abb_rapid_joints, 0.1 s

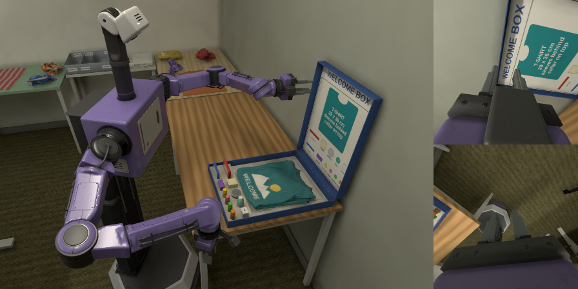R joints 54 76 115 117 46 102 14, 430 -334 203, 0 0 -100, -11 -99 0, 30. L joints 88 45 103 97 -23 94 139, 708 280 549, 90 43 -4, -4 -1 -100, 35. Torso joints 817. Base. Camera 569 -861 1056, -17 79 -59, 98 21 0
T_ROB_R: MoveAbsJ [54.0,76.3,115.3,116.7,46.4,102.4,13.6], vmax, fine, tool0;
T_ROB_R: g_MoveTo 29.8;
T_ROB_L: MoveAbsJ [87.9,44.9,102.9,97.1,-23.4,93.7,139.5], vmax, fine, tool0;
T_ROB_L: g_MoveTo 34.8;
Set_torso [817.3];
Set_base [0.0,0.0,0.0];

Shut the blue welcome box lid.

T_ROB_R: MoveAbsJ [54.0,76.3,115.3,116.8,46.4,102.4,13.6], vmax, fine, tool0;
T_ROB_L: MoveAbsJ [87.8,44.5,103.1,95.7,-22.9,92.4,139.7], vmax, fine, tool0;
